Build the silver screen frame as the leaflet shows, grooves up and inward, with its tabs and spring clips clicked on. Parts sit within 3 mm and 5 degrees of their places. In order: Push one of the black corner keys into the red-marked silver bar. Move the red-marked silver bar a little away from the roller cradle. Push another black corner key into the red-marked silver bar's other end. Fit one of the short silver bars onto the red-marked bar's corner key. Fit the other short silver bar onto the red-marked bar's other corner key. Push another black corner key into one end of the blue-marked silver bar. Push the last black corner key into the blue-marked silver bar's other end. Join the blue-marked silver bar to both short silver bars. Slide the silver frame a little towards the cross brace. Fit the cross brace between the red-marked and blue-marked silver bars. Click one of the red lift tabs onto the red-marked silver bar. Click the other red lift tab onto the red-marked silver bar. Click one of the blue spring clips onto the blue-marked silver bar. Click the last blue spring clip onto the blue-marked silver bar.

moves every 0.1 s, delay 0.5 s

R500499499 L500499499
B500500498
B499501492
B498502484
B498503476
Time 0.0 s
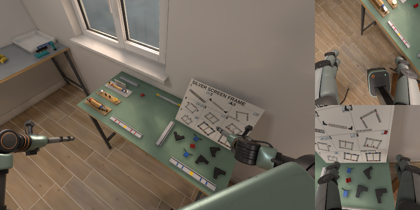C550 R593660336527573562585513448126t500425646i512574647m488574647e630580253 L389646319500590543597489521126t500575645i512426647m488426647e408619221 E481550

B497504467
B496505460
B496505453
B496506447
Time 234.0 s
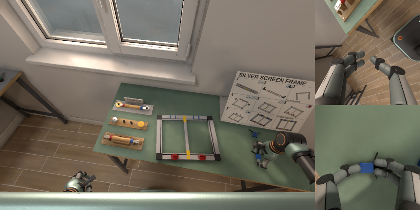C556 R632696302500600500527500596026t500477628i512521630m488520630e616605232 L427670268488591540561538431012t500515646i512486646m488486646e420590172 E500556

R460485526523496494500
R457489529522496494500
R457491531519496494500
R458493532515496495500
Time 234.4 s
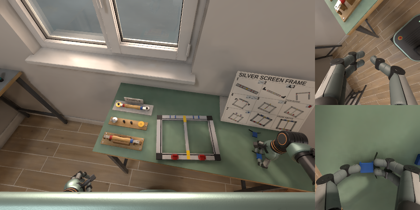C556 R632694302500600501527499596026t500477629i512521630m488520630e617603230 L427670268488591539561538431012t500515646i512486646m488486646e420590172 E500556

R458494533511496495500
R457495534507496496500
R458497533502496497500
R458499533497496499500
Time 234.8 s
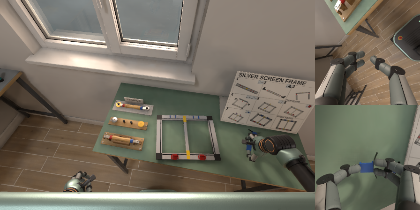C556 R615687316509594534520465591026t500477629i512521630m488520630e610608220 L427670268488591540561538431012t500515646i512486646m488486646e420590172 E500556

R457500535493496500500
R458501535489496501500
R458502535484496502500
R460503534481496503500
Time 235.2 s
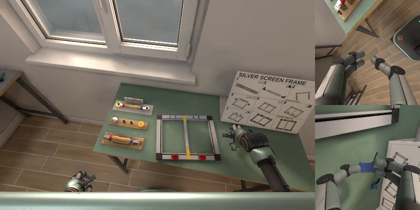C556 R599685328512587547512451586026t500477629i512521630m488520630e594618223 L427670268488591540561538431012t500515646i512486646m488486646e420590172 E500556

R465503530481496504500
R471503524482497505500
R475503521483498505500
R483506514487498503500
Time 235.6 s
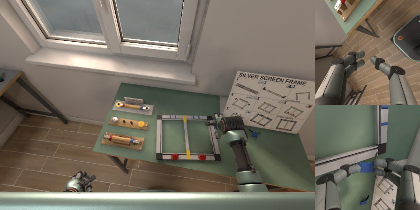C556 R578685345510592537506462592026t500477629i512521630m488520630e570625248 L428670268488591540561538431012t500515646i512486646m488486646e420590172 E500556

R490508508492498502500
R496508502
R499505500
R500503498
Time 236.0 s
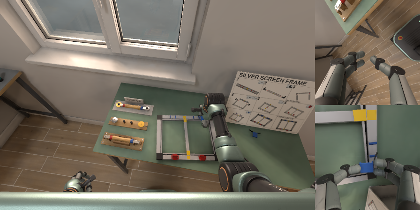C556 R563687356503599510503490599026t500477629i512521630m488520630e561616274 L428670268488591539561538431012t500515646i512486646m488486646e420590172 E500556

R501501499
hold
hold
hold
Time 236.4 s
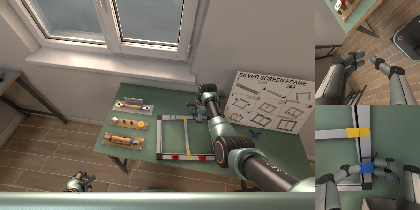C556 R559690359500600500501500600026t500477629i512521630m488520630e560610282 L428670268488591539561538431012t500515646i512486646m488486646e420590171 E500556

hold
hold
hold
hold
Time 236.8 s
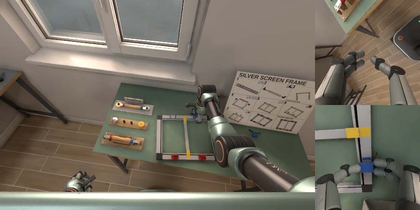C556 R559691359500600500501500600026t500477629i512521630m488520630e560610283 L428670268488591539561538431012t500515646i512486646m488486646e420590172 E500556

hold
R501499498
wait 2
Rt500505498m500494497
hold
R500500501498500500500
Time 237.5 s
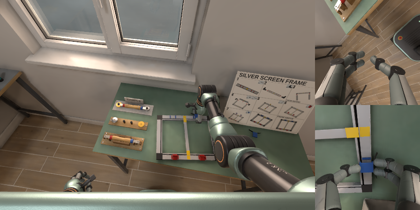C556 R559691359500600500501500600026t500477629i512521630m488520630e560610283 L428670268488591539561538431012t500515646i512486646m488486646e420590172 E500556

R500500501494500499500
R500499501492500499500
R500499501492500499500
R500500500494500499500
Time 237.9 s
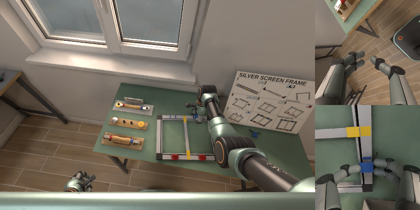C556 R560691359500600500501500600026t500477629i512521630m488520630e560611282 L428670268488591539561538431012t500515646i512486646m488486646e420590172 E500556

R500502499
R500503497
R500501496
R500500496501500500500
